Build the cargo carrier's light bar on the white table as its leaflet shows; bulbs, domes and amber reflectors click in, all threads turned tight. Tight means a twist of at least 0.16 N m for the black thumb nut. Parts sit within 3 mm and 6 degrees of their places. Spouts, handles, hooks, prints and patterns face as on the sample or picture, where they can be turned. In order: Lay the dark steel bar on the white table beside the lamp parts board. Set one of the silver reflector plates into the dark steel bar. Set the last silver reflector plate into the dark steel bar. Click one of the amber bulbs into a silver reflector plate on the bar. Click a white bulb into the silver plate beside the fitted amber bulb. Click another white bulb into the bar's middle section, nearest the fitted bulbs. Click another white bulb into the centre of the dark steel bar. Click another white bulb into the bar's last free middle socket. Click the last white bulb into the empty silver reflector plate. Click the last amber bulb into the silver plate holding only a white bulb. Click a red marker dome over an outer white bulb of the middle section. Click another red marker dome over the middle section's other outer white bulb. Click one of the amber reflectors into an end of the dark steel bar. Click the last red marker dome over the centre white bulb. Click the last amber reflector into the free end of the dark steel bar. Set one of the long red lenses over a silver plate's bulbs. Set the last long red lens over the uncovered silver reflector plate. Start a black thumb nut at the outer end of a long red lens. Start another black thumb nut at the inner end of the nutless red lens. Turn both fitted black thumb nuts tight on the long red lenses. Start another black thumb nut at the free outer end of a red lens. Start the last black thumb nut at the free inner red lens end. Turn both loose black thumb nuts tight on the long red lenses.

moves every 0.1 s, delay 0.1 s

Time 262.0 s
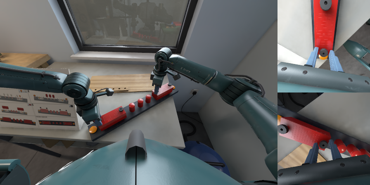C546 R525599350499600500464500407033e585557305 L453601301500600499538499407032e385518284 E499546

R501500500500477500500 L500500500500476500500
R501500500500454500500 L500500500500453500500e500499500
R500500500500443500500 L500500500500443500500
R500500500500442500500 L500500500500442500500e501498500
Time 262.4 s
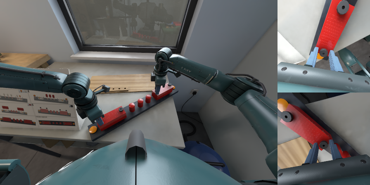C546 R525599350499600500516500401033e586556305 L453602301500600499579499439032e385518284 E499546

R500500500500442500500 L500500500501442500500
R500500500500442500500 L500500500501442500500
R500500500500442500500 L500500500500442500500e500498500
R501500500500442500500 L500500501500442500500
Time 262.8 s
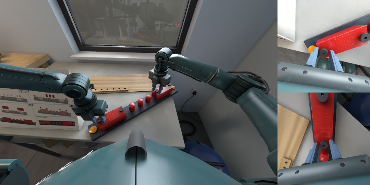C546 R525599350499600500589501454033e586553306 L453602301500600499596500528032e385518284 E499546

R501500500500442500500 L500500501500442500500e501497500
R500500500500442500500 L500500500500442500500
R499500500500442500500 L500500500500441500500
R500500500500442500500 L500500499500442500500e500498500
